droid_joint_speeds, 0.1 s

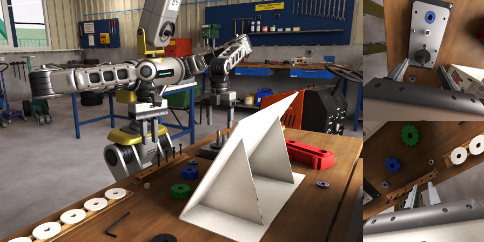R joints 108 82 -99 126 -83 96 -122, 329 -331 132, 1 0 -100, -25 -97 0, 24. L joints 112 11 -107 99 -70 75 -8, 387 -13 122, 1 0 -100, 100 0 1, 76. Torso joints 381. Base. Camera 944 -956 412, -60 76 -25, 79 61 -2

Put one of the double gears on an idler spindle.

[0.00, -0.01, 0.00, 0.00, 0.00, 0.00, 0.01, 0.78, 0.20, 0.64, -0.18, 0.36, 0.03, -0.01, -0.17, 0.26, 0.000, 0.000, 0.000, 0.00]
